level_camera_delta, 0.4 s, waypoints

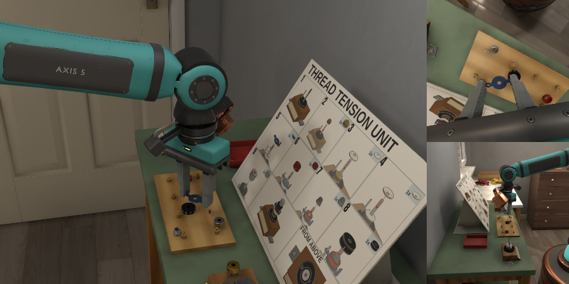R -21 543 747, 0 100 0, -80 0 60, 41. Camera 616, 1 50 86, 100 -2 0

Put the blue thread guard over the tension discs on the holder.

R489488568500441500494
